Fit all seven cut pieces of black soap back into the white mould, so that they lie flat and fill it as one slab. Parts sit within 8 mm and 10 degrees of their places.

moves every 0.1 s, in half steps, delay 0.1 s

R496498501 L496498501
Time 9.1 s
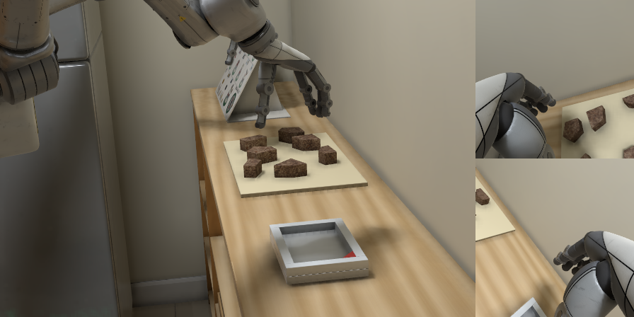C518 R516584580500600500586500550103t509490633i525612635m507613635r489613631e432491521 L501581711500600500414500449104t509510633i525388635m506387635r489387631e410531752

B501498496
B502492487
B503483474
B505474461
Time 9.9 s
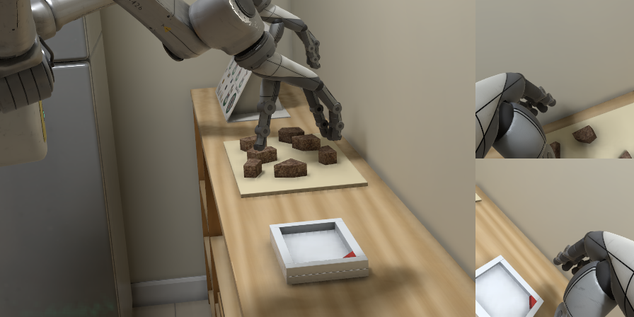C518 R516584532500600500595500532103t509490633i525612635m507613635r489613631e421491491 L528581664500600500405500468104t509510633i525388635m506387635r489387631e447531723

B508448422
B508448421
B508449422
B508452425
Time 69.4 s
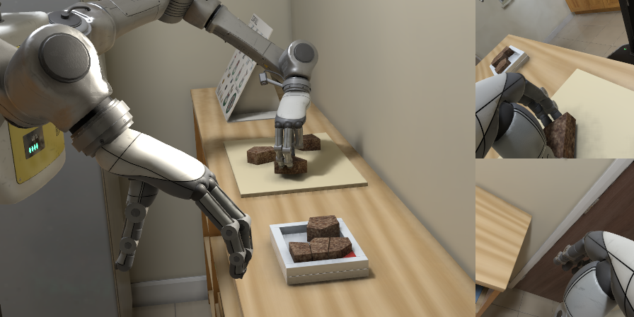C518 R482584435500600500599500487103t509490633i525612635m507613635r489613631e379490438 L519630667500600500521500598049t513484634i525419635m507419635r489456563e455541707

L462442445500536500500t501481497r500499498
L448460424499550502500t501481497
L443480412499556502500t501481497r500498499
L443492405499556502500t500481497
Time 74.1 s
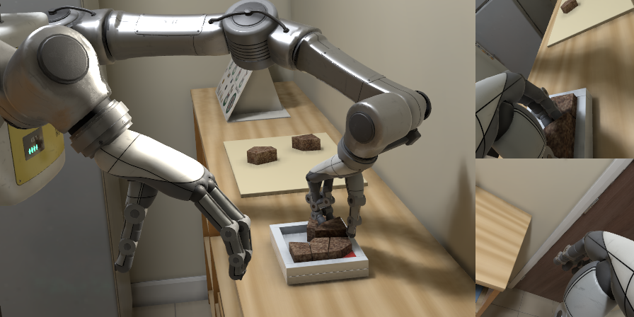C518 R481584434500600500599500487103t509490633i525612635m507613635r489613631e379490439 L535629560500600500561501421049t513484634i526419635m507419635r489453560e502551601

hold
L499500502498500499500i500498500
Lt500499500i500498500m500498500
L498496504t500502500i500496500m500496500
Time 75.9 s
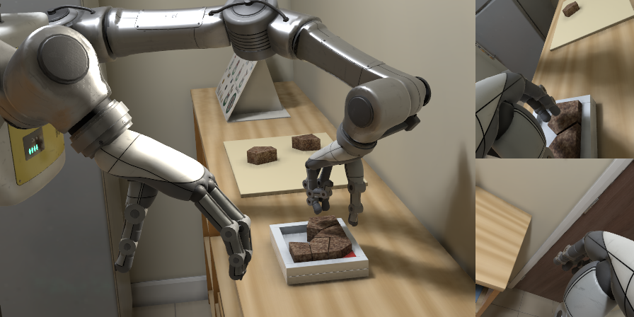C518 R482584434500600500599500487103t509490633i525612635m507613635r489613631e379490439 L535623561500600499561499421066t512490634i526408635m507408635r489457571e503547603

hold
L497498530500510500500t500502500i500498500m500498500
L496496562500522500500
L495496600500532500500
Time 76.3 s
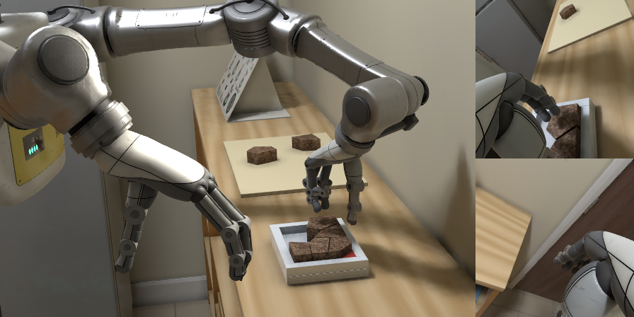C518 R482585434500600500599500487103t509490633i525612635m507613635r489613631e379490439 L535623564500600499557499418068t512491634i526407635m507407635r489457571e503546605

L494496622500540500500
L494496636502546501500e494448606
L495496639502550501500e486450609
L494498640502550501500e478454611
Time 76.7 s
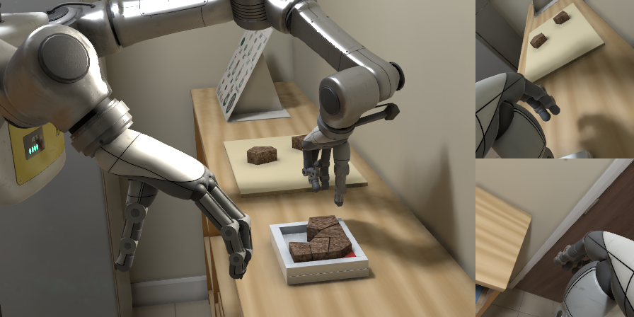C518 R482584434500600500599500487103t509490633i525612635m507613635r489613631e379490439 L535623593500600499526499403070t512492634i526406635m507406635r489457571e503533632

L495498641502548501500e470458613
L495496641502548501500
L494498640502548501500
L494498640500548500500
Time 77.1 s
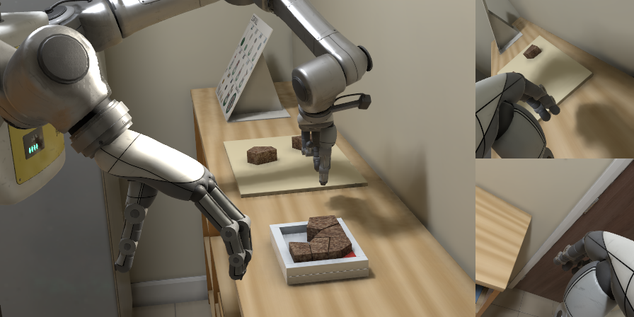C518 R482584434500600500599500487103t509490633i525612635m507613635r489613631e379490439 L534623622500600500490500400070t512492634i526406635m507406635r489457571e495525657

L494498640501548498500
L494498640501548498500
L494498640500548500500e411482608
L494498640500548500500
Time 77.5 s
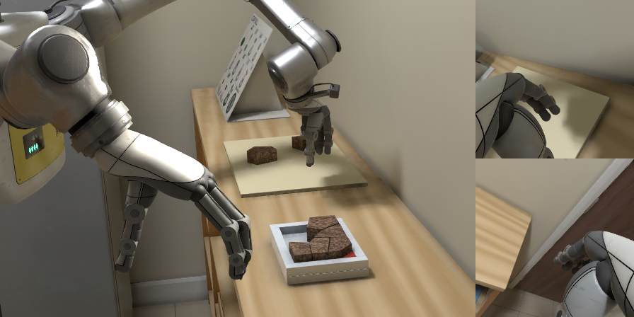C518 R481584434500600500599500487103t509490633i525612635m507613635r489613631e379490439 L534623651500600499456499410070t512492634i526406635m507406635r489457571e478521682

L494498640501548498500
L494498640501548498500
L495498639501548498500
L494498640501548498500
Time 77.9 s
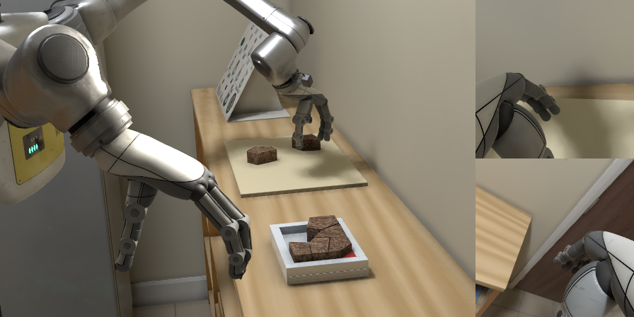C518 R481584434500600500599500487103t509490633i525612635m507613635r489613631e379490439 L533623676499600499431499428070t512492634i526406635m507406635r489457571e461521698

L495498639501548498500
L495500634500546500500
L496502623498544499500e437530532
L498506599499534497500e462526520
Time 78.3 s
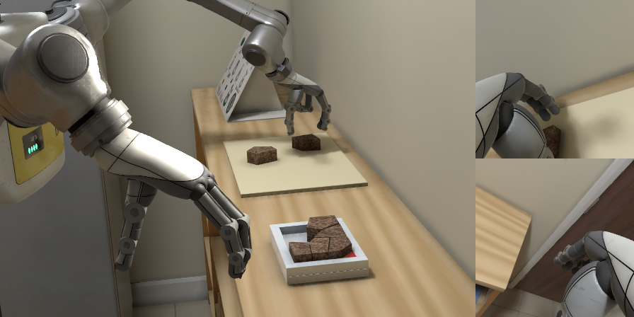C518 R481584435500600500599500487103t509490633i525612635m507613635r489613631e379490439 L532624704498600500410498455070t512492634i526406635m507406635r489457571e441525710

L500508571500522496500
L501506535500512496500
hold
hold
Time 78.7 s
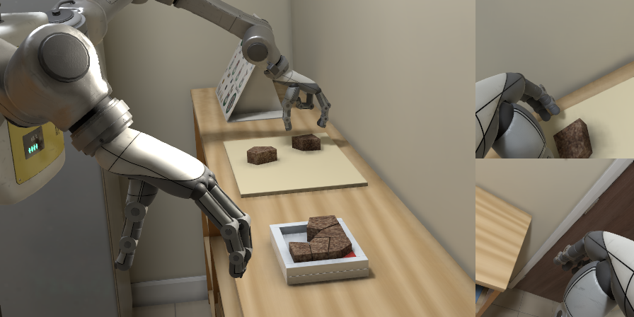C518 R482584435500600500599500487103t509490633i525612635m507613635r489613631e379490439 L532626716500600500405500470070t512492634i526406635m507406635r489457571e435529713

L499496497
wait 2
L499498497
L500496496
hold
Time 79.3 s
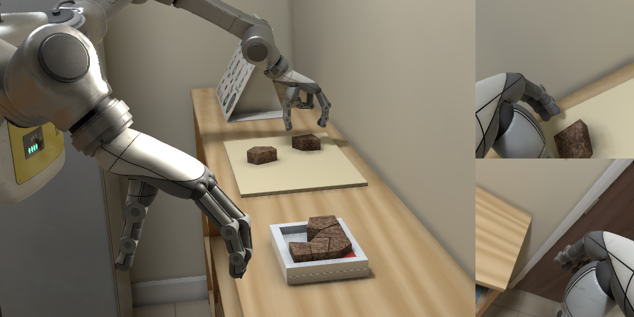C518 R482584435500600500599500487103t509490633i525612635m507613635r489613631e379490439 L532625716500600500405500469070t512492634i526406635m507406635r489457571e435529713

hold
hold
L496512498t500497500i500503500m500503500
L496526498499500502500t501495500i500505500m500505500
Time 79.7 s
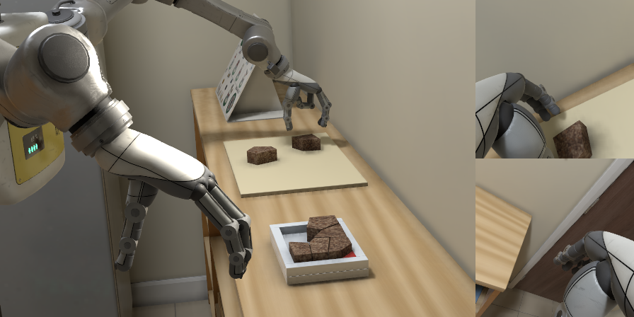C518 R481584435500600500599500487103t509490633i525612635m507613635r489613631e379490439 L533625716500600500405500469070t512492634i526406635m507406635r489457571e435529713

L498536499i500505500m500505500
L500534500t501496500i500505500m500505500
L498524499t501496500i500505500m500505500
L496510498t501496500i500505500m500505500
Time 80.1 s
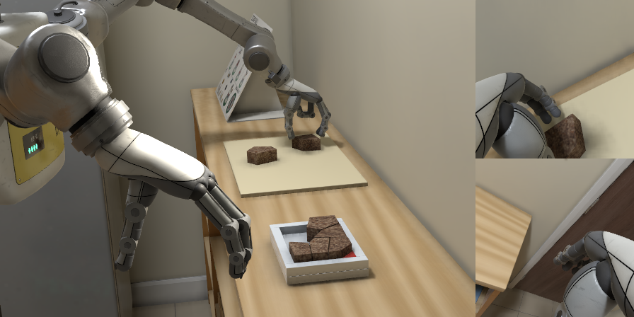C518 R482584435500600500599500487103t509490633i525612635m507613635r489613631e379490439 L533632716499600499405499469059t512487634i526412635m507412635r489457571e439531712

L496502498t501496500i500505500m500505500
Lt501496500i500505500m500505500
Lt501496500i500505500m500505500
Lt500499500i500501500m499500500
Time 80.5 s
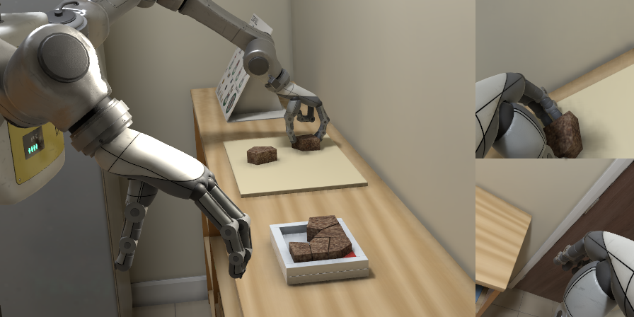C518 R481584435500600500599500487103t509490633i525612635m507613635r489613631e379490439 L532634716500600499405499469048t513483634i526419635m507419635r489457571e439531712

Lt500492499i499502499m500502499r500500499
Lt501485498i499505499m500505498r500500497
Lt501482497i499508499m500508498
Lt501484497r500500497
Lt501483497i499510499m499510498r500500497
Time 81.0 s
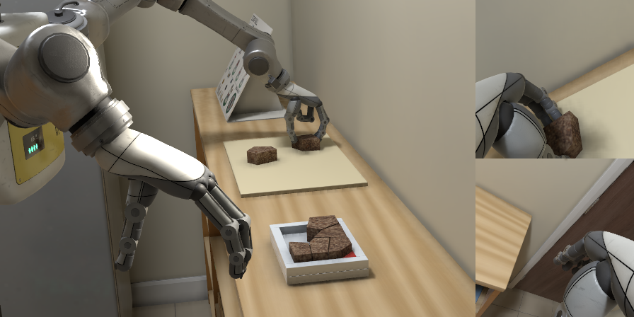C518 R482584435500600500599500487103t509490633i525612635m507613635r489613631e379490439 L533634716499600499405499469045t513480634i525419635m507419635r489457569e439531712

Lt501483497r500500497
Lt501483497r500500497
Lt501483497r500499497
L498494499t501482497r500499497
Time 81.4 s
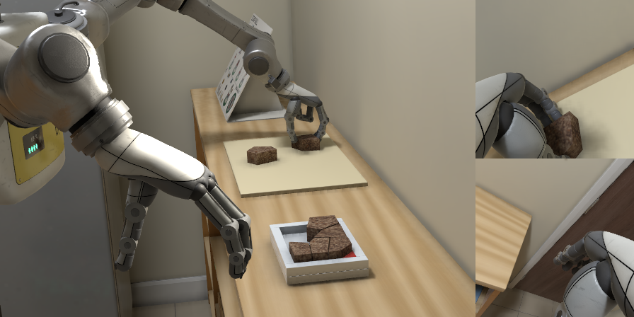C518 R482584435500600500599500487103t509490633i525612635m507613635r489613631e379490439 L533634716500600499405499469045t513481634i525420636m506420635r489457565e439531712

L498470499t500482497m500509498
L497444489501498498500t500482497r500499498
L491436450500486500500t500482497
L487442408502474501500t500482496r500499499
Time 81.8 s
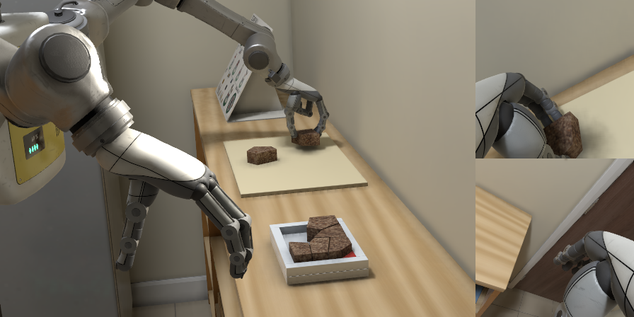C518 R482584435500600500599500487103t509490633i525612635m507613635r489613631e379490439 L532627714500600500405500468045t513481634i525420636m507420635r489455561e435529712

L489460380502466501500t500482496r500498499
L489478366502462501500t500482496
L488492361502460501500t500482497
L486496360502462501500t500482497e595486456
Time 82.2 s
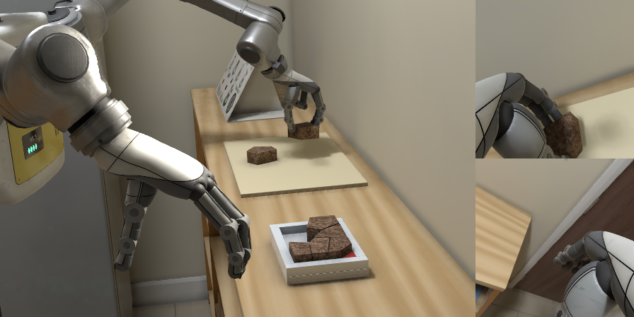C518 R481584434500600500599500487103t509490633i525612635m507613635r489613631e379491439 L530620690500600500416500446045t513481634i525420636m507420635r489453560e442526709

L484500359500462500500t500482497e609486443
L483498356500462500500t500482497e618490430
L483500356501462503500t500482497e625500418
L482500358501462503500t500482497e624502404
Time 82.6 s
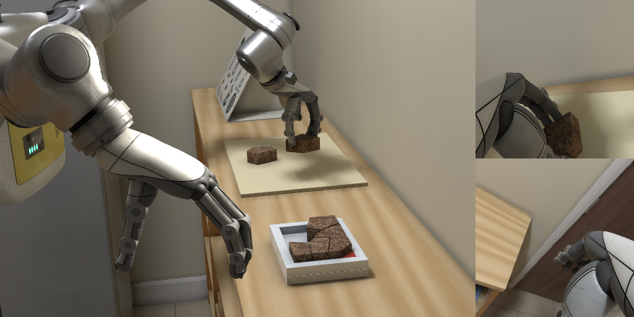C518 R482584434500600500599500487103t509490633i525612635m507613635r489613631e379490439 L527620665501600500431501427045t513481634i525420636m507420635r489453560e458524700

L482502358499462502500t500482497e619506392
L484500359499462502500t499482497e609512384
L484500359499462502500t499482497i500508498e600518377
L482500358499462502500t499482497
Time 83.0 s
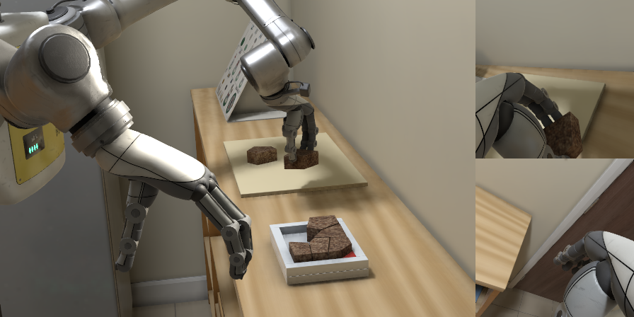C518 R482584434500600500599500487103t509490633i525612635m507613635r489613631e379490439 L524620636501600500454501411045t513481634i525420636m507420635r489453560e482524679

L483500361499462502500t499482497
L482500362499462502500t499482497
L482500362499462502500t499482497
L484500363499464502500t499482497e538518364
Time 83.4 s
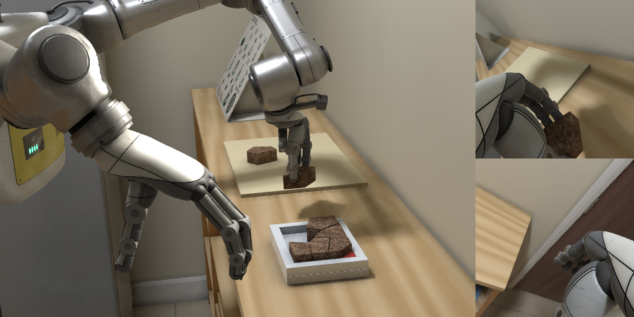C518 R482584434500600500599500487103t509490633i525612635m507613635r489613631e379490439 L520620603500600501483501401045t513481634i526421635m507420635r489453560e500532646

L485502369500466500500t499482497e525508363
Re500508491 L486504380498468499500t499482497e515516378
L488508406498474499500t499482497
L491510438497480501500t499482497
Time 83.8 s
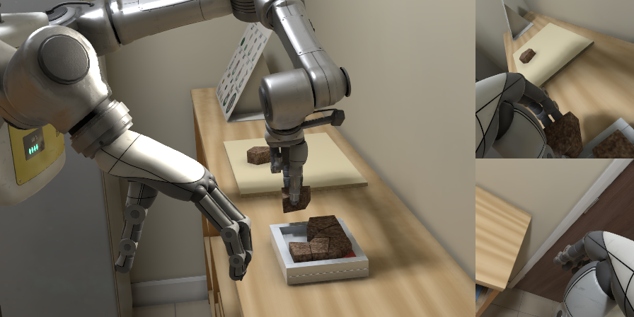C518 R482585434500600500599500487103t509490633i525612635m507613635r489613631e379490439 L518621579500600501505501400045t513481634i526421635m507420635r489453560e503533626

L497508473t499482497i499508499
L498502495t499482497
Lt499482497
Lt499482497
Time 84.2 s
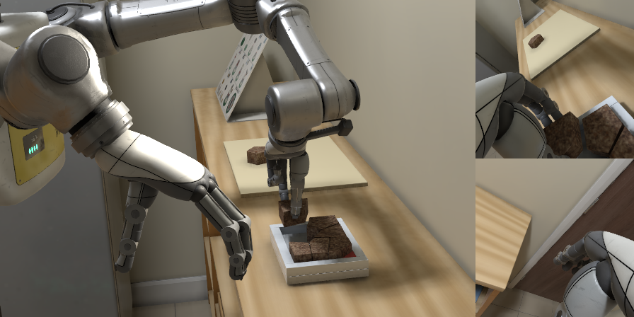C518 R482584434500600500599500487103t509490633i525612635m507613635r489613631e378491438 L517622570499600501514501401045t513481634i526420635m507420635r489453560e504537618

Lt499482497
Lt499482497
L498498504t499482497
L499500506t499482497
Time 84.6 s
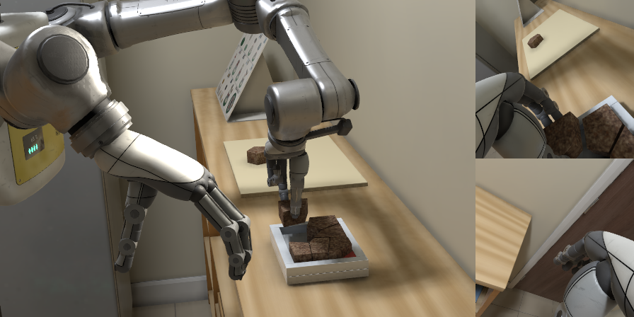C518 R481584434500600500599500487103t509490633i525612635m507613635r489613631e378491438 L517622570499600500514501401045t513481634i526420635m507420635r489453560e504537618

Lt499482496
Lt499482496
Lt499482497
Lt499482497
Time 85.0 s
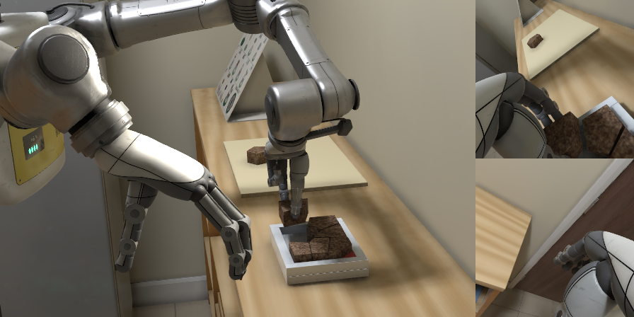C518 R481584434500600500599500487103t509490633i525612635m507613635r489613631e378491438 L517623571500600500514500401045t513481634i526420636m507420635r489453560e504537618

Lt499482497
L497500501499498497500t499482497
L497506501t499482497
L496512503t499482497
L498516504t499482496
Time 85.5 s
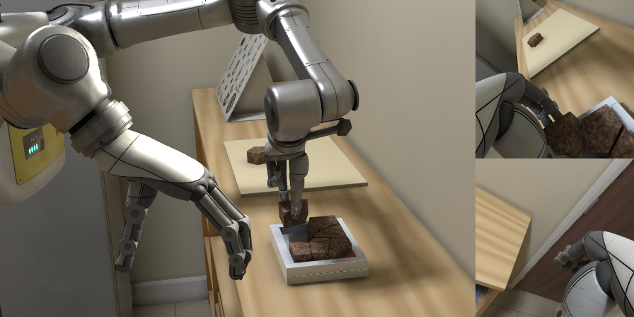C518 R481584434500600500599500487103t509490633i525612635m507613635r489613631e378491438 L517624571501600500515500401045t513481634i526420635m507420635r489453560e504538618

L501516503t498482496
L501518503t498482496
L500524504t498482497
L498526504t498482497
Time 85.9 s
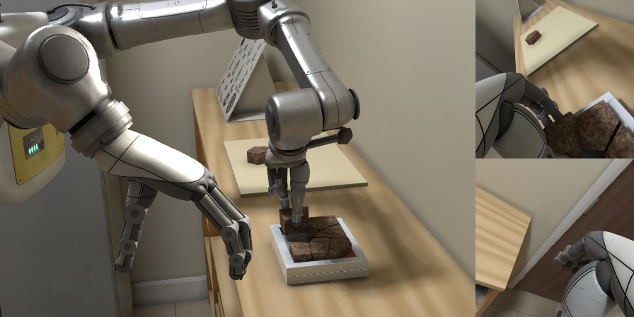C518 R482584434500600500599500487103t509490633i525612635m507613635r489613631e378491438 L517627571500600500515500401045t513481634i526420636m507420635r489453560e504540618

L496522503t498482497
L496514503t498482497
Lt498482497
L499500502t498482497
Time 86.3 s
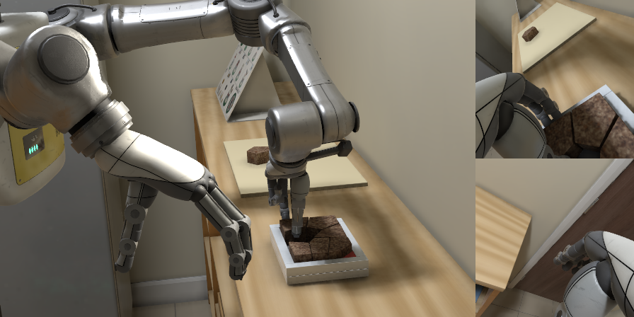C518 R482584434500600500599500487103t509490633i525612635m507613635r489613631e378491438 L517632571500600500515500401045t513481634i526420636m507420635r489453560e504543617

Lt498482496
Lt498482496
Lt499491499i499504499m500504499
Lt500500501i500501500m500501500
Lt500501500i500499500m500499500
hold
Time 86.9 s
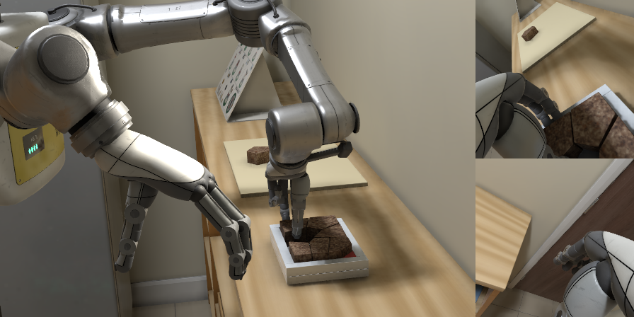C518 R481584434500600500599500487103t509490633i525612635m507613635r489613631e378491438 L517632571501600500515500401047t513483634i526420636m507419636r489453560e504543617

L499498502t500500499i500499500m500499500
L499496502t500501500i500499500m500499500
L497482505500502500500t499504500i500495500m500495500
L495460513500504500500t499507500i500491500m500492500r500502505
L493452537500516500500t499509500i500489500m500490500
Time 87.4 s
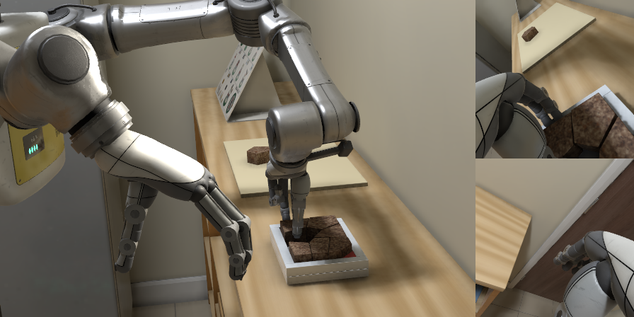C518 R482584434500600500599500487103t509490633i525612635m507613635r489613631e378491438 L517631571500600500514500401052t513485634i526417636m507417636r489453560e504542617

L490462577499536502500t498509500i500489500m500489500r500501506
L487476607500552500500t498510500i500490500m500489500r500501506
L485488622500558500500t499506500i500493500
L485494622500558500500r500501504
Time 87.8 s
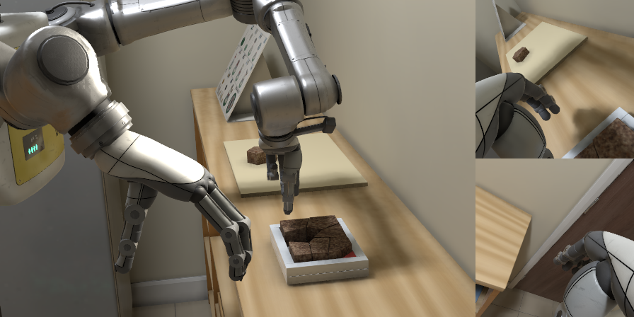C518 R481584434500600500599500487103t509490633i525612635m507613635r489613631e378491438 L516623585501600500492500400077t511496634i526403636m507403636r489455568e503532632

L484498621502558501500r500501502e460458615
L484498621502558501500e449460618
L483498623502558501500e435466626
L484498624501558498500e417472635
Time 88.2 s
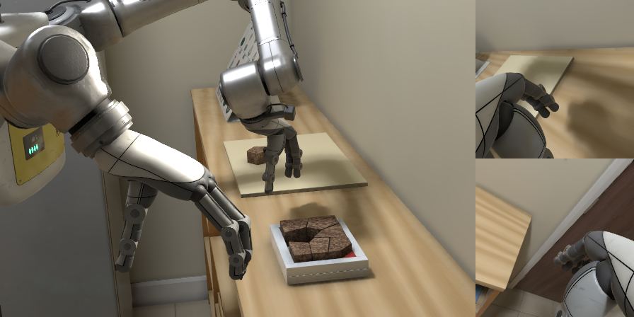C518 R482584434500600500599500487103t509490633i525612635m507613635r489613631e379491438 L513623613500600499446499416084t510499634i526399636m507399636r489457571e491522664

L484498624501558498500e397480642
L483498623500556500500e377486640
L482498625502552501500e358494634
L482498627501538498500e346506618
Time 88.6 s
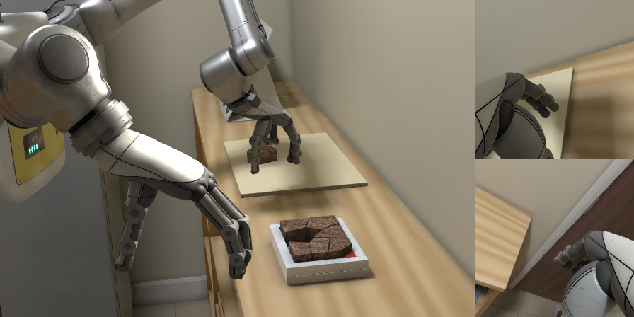C518 R482584434500600500599500487103t509490633i525612635m507613635r489613631e379490438 L510623635500600499419499441084t510499634i526399636m507399636r489457571e473519686

L482498632501518498500e343526603
L483498634
L483498639
L484500633
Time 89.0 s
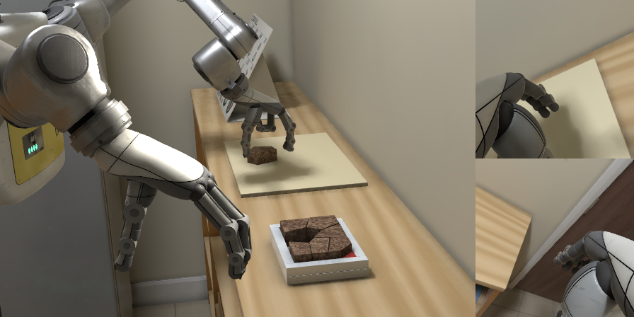C518 R481584434500600500599500487103t509490633i525612635m507613635r489613631e379491439 L507623662500600500410500456084t510499634i526399636m507399636r489457571e441523709

L482502627
L485506606
L489510578
L495510547
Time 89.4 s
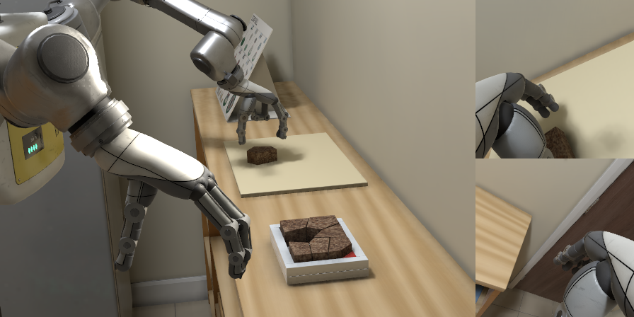C518 R481584435500600500599500487103t509490633i525612635m507613635r489613631e379491438 L505624688500600499410500456084t510499634i526399636m507399636r489457571e418528716

hold
hold
hold
hold
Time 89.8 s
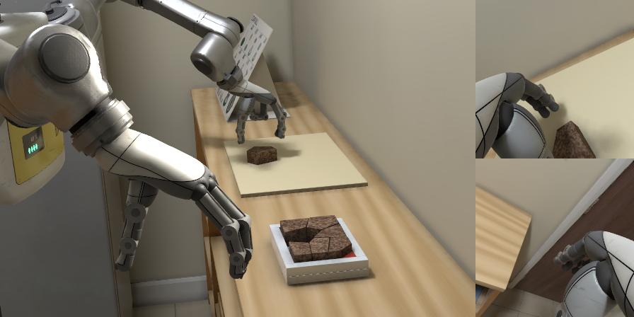C518 R482584435500600500599500487103t509490633i525612635m507613635r489613631e379491438 L504625694500600500410500456084t510499634i526399636m507399636r489457571e415528716

hold
hold
L497498496
hold
hold
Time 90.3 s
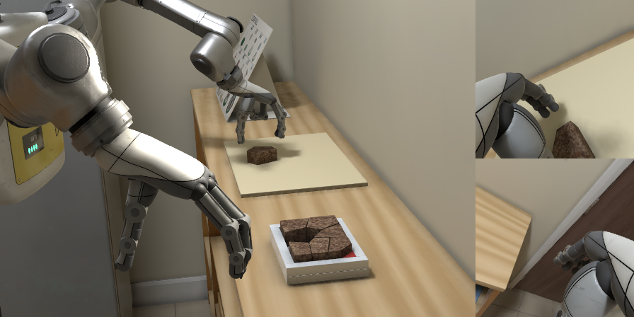C518 R482584435500600500599500487103t509490633i525612635m507613635r489613631e379491438 L504625694500600500410500455084t510499634i526399636m507399636r489457571e415528716

L498498499
hold
L498500499t500499500i500501500m500501500
L498512499t501496500i500504500m500505500
L499526502
L499534502t501496500i500504500m500505500
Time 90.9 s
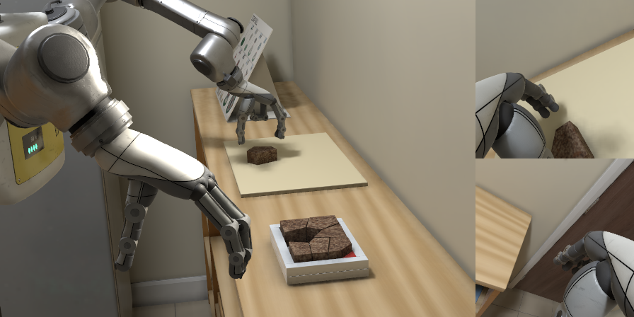C518 R481584434500600500599500487103t509490633i525612635m507613635r489613631e379491438 L504627693500600500410500455079t511497634i526402636m507402636r489457571e417528716

L497534501t501495500i500504500m500505500
L498524499i500504500m500505500
L498512499t501495500i500504500m500505500
Lt501495500i500504500m500505500
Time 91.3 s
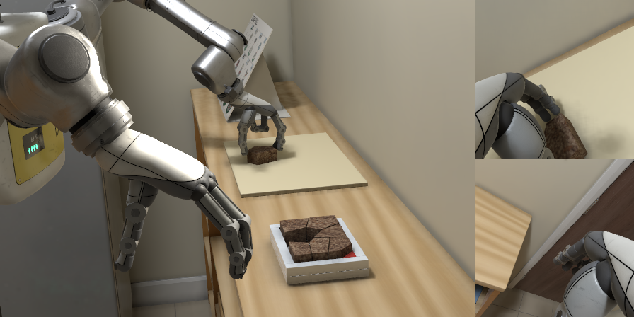C518 R482584434500600500599500487103t509490633i525612635m507613635r489613631e379491438 L504633694500600500410500456069t512492634i526406636m507408636r489457571e421528715

Lt501495500i500504500m500505500
Lt500501500i500504500m500501500
Lt500501500i500505500
Lt500499500i499500500m500501499
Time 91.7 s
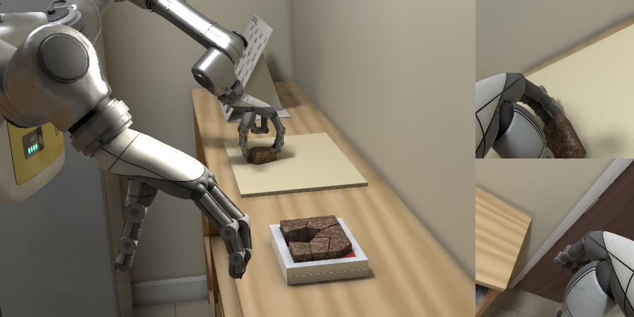C518 R481584434500600500599500487103t509490633i525612635m507613635r489613631e379491438 L504634694500600500410500455063t512490634i526411636m507411636r489457571e422528715

Lt501491500i499501500m500504499r500500499
Lt501484499i499504499m500507498r500500497
Lt501481498i500508499m500509498r500500497
Lt501482498r500500497
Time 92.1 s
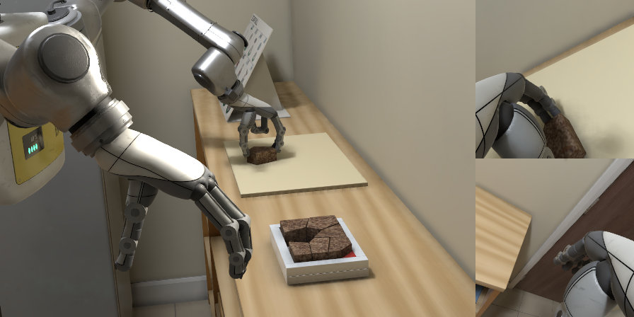C518 R482584434500600500599500487103t509490633i525612635m507613635r489613631e379491438 L504634694500600500410500455060t512488634i525412636m507412635r489457570e422528715

Lt501482498i500509499m499511498r500500497
Lt501482498r500500497
Lt501482498r500500497
L498494499t501482498r500499497
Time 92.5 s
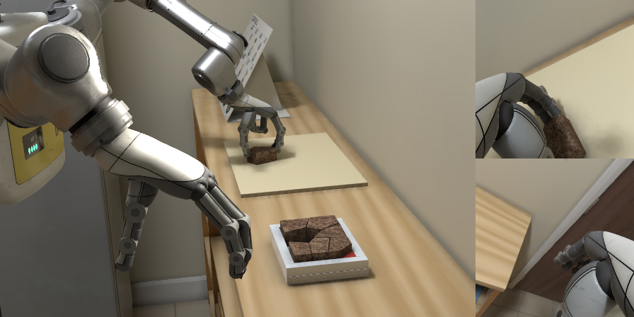C518 R482584434500600500599500487103t509490633i525612635m507613635r489613631e379491438 L504634694500600500410500455059t512488634i526413635m507412635r489456566e422528715

L498472499t501481498r500499497
L501448494502500501500t501481498r500499497
L516436463502496501500t501481498r500499498
L536440426500490500500t501481498
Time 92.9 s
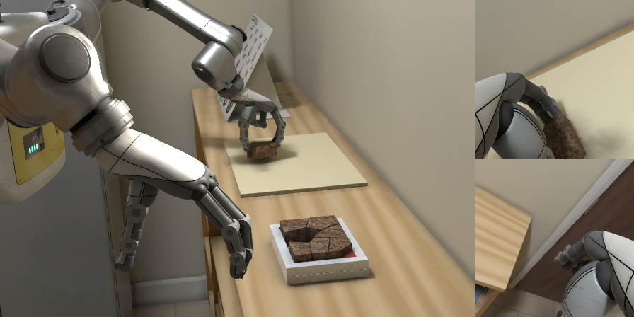C518 R481584435500600500599500487103t509490633i525612635m507613635r489613631e379491438 L505627693500600501411500455059t512488634i526413635m507413635r489455562e419527715

L552460396500486500500t501481498r500498499
L558482381499484502500t500481498
L555494375500484500500t500481498
L546498375500484500500t500481498
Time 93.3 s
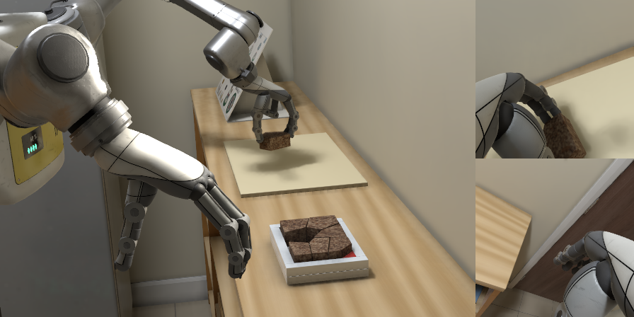C518 R482584434500600500599500487103t509490633i525612635m507613635r489613631e379491438 L515620671499600500416499446059t512488634i526413635m507413635r489453560e444524708

L536498372500484500500t500481498
L528498370500484500500t500481498e638494407
L525498368500484500500t500481498
L523498367500484500500t500481498
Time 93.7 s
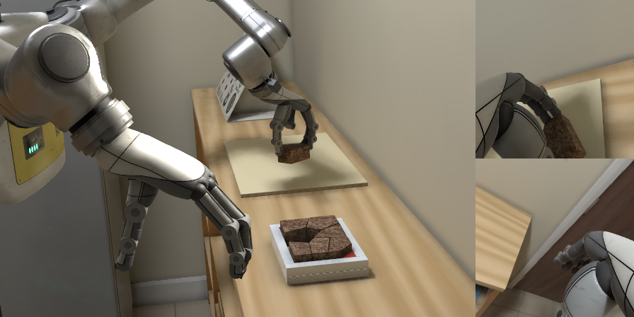C518 R481584434500600500599500487103t509490633i525612635m507613635r489613631e379491438 L522620648500600500422500438059t512488634i526413635m507413635r489453560e465523695

L519498366500484500500t500481498
L515498369500484500500t500481498e592510379
L511498369500484500500t500481498
L507498367500484500500t500481498
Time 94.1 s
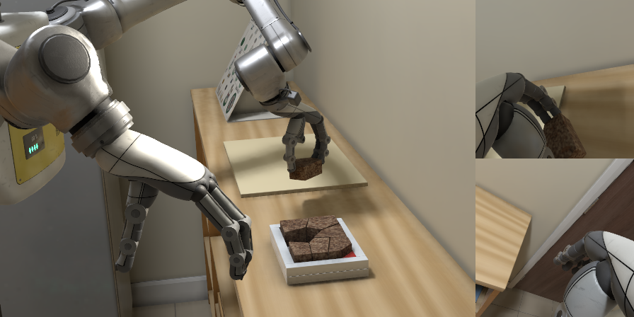C518 R482584434500600500599500487103t509490633i525612635m507613635r489613631e379490439 L527620620499600500430500429059t512488634i526413635m507413635r489453560e487524672

L501498366498484499500t500481498
L495500367498484499500t500481498
L485498369498484499500t500481498
L480498370498484499500t500481498
